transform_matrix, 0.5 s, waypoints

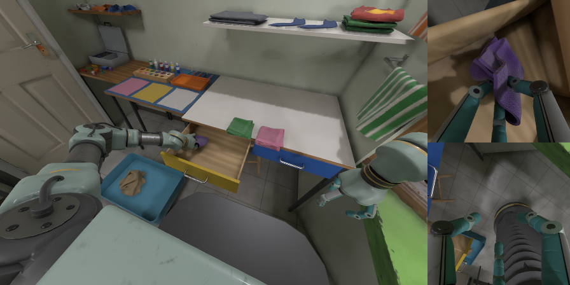R 393 -265 861, 0 0 -100, -100 0 0, 72, tips 0 -44 146, 38 22 147, -38 22 147. L 588 355 666, 64 -1 -77, 77 -1 64, 4, tips 0 21 146, 5 -1 149, -5 -1 149. Base. Head 22 48. Camera 98 30 1321, 62 25 -75, 37 -93 0
right matrix: -0.004 -1.000 0.003 0.393 -1.000 0.004 0.000 -0.265 0.000 -0.003 -1.000 0.861; gripper: 0.072; thumb: 0.000 -0.044 0.146; index: 0.038 0.022 0.147; middle: -0.038 0.022 0.147
left matrix: 0.014 0.768 0.640 0.588 1.000 -0.012 -0.007 0.355 0.002 0.640 -0.768 0.666; gripper: 0.004; thumb: 0.000 0.021 0.146; index: 0.005 -0.001 0.149; middle: -0.005 -0.001 0.149
base: 0.000 0.000 0.000
head: 0.383 0.837

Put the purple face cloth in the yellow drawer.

right matrix: -0.004 -1.000 0.001 0.393 -1.000 0.004 0.000 -0.265 0.000 -0.001 -1.000 0.861; index: 0.038 0.022 0.146
left matrix: 0.014 0.806 0.592 0.581 1.000 -0.013 -0.007 0.353 0.002 0.592 -0.806 0.652; gripper: 0.023; thumb: 0.000 0.001 0.136; index: -0.025 0.014 0.125; middle: 0.024 0.014 0.125
head: 0.381 0.838
